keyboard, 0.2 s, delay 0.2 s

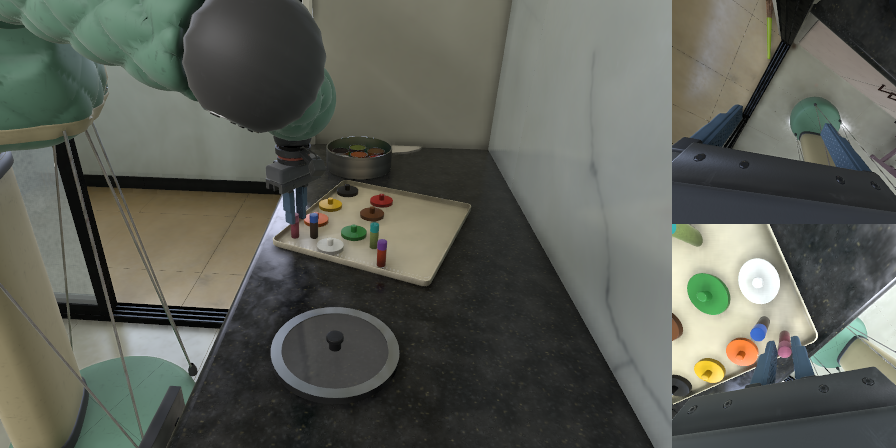R -81 457 886, 0 100 0, -66 0 -75, 21. L -308 273 1487, 0 100 0, 24 0 -97, 110. Base. Camera 515, 0 47 88, 100 0 0

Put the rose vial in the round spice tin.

R> r5 x11
